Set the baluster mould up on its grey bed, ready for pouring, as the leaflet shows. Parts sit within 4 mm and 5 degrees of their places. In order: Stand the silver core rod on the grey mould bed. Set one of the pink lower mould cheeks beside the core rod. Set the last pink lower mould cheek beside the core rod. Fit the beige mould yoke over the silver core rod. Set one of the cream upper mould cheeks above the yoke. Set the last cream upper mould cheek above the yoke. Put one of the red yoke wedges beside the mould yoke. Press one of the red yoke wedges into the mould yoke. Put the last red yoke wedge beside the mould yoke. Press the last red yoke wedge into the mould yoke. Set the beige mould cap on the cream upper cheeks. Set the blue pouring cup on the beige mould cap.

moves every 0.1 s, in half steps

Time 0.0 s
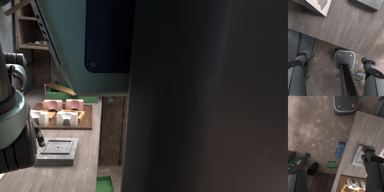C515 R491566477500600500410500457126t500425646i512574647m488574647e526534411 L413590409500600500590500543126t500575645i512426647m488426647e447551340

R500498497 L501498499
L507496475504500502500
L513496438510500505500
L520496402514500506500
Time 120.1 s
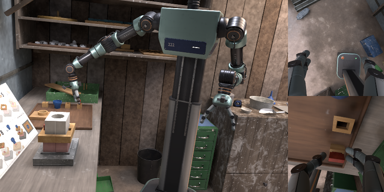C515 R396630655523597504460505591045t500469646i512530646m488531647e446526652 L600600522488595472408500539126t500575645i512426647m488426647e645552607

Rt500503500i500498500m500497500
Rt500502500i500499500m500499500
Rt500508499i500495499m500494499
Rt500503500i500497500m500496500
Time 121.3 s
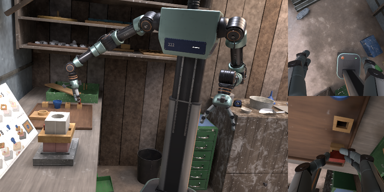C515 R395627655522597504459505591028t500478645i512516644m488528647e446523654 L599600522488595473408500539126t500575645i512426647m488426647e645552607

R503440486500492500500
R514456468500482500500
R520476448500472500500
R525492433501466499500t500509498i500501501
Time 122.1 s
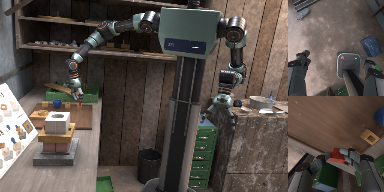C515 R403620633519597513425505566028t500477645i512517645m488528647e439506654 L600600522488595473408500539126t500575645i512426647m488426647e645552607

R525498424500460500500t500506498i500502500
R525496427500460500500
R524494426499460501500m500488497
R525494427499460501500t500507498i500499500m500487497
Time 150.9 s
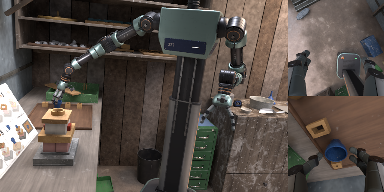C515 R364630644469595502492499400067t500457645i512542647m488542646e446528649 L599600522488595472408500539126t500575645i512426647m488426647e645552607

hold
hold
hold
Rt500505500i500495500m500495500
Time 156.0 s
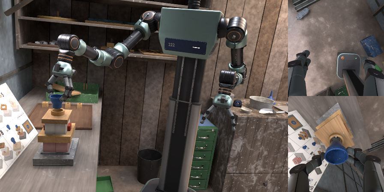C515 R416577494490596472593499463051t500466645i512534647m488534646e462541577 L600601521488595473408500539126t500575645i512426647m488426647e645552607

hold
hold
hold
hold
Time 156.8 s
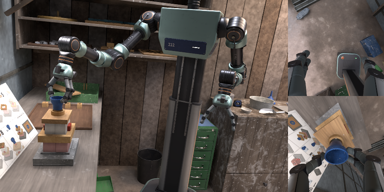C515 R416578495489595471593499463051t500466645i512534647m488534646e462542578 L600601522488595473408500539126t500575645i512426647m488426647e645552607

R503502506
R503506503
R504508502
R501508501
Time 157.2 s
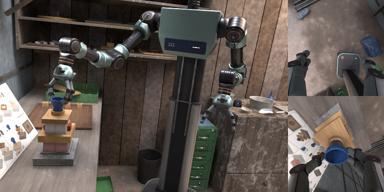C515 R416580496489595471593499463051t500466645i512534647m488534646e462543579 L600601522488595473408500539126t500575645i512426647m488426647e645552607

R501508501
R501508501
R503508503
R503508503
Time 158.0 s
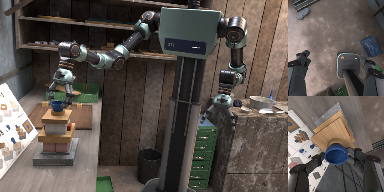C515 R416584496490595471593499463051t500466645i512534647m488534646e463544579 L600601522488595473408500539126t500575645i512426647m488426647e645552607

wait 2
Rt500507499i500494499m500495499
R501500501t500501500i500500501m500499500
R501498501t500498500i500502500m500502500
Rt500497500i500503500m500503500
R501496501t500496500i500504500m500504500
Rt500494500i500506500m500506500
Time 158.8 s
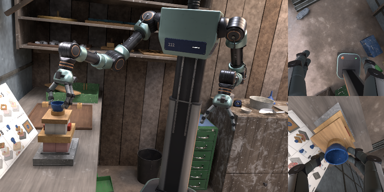C515 R416584496490595471593499463057t500462645i512536647m488537646e463544579 L600601522488595473408500539126t500575645i512426647m488426647e645552607

Rm500504500
Rt500497500m500503500
hold
hold
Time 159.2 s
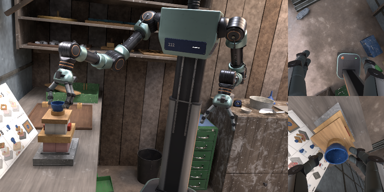C515 R416584496490595471593499463066t500458645i512541647m488541646e463544579 L600601522488595473408500539126t500575645i512426647m488426647e645552607

R500474503
R501452504
R509444513
R523454528
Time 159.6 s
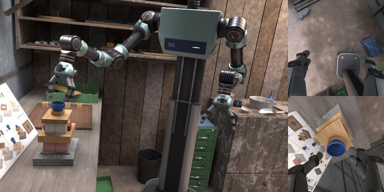C515 R417576497489595471593499463066t500458645i512541647m488541646e462543580 L600601521488595473408500539126t500575645i512426647m488426647e645552607

R539466548
R550472565
R556478574
R553482571
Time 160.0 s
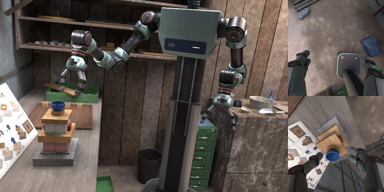C515 R426570510489595471593500463066t500458645i512541647m488541646e461549591 L600601522488595473408500539126t500575645i512426647m488426647e645552607

R546486558
R537488545
R522492526
hold
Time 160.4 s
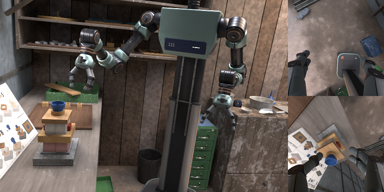C515 R433569518489595471593499463066t500458645i512541647m488541646e461551601 L600601522488595473408500539126t500575645i512426647m488426647e645552607

hold
hold
hold
hold
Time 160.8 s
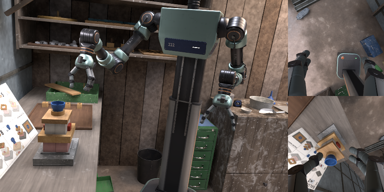C515 R432569518490595471593499463066t500458645i512541647m488541646e461551601 L600601522488595473408500539126t500575645i512426647m488426647e645552607

hold
hold
hold
hold
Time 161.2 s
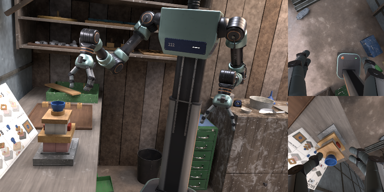C515 R432569518490595471593499463066t500458645i512541647m488541646e461551601 L600601522488595473408500539126t500575645i512426647m488426647e645552607

hold
hold
hold
hold
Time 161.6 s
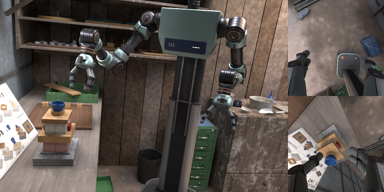C515 R432569518490595471593499463066t500458645i512541647m488541646e461551601 L600601522488595473408500539126t500575645i512426647m488426647e645552607

done
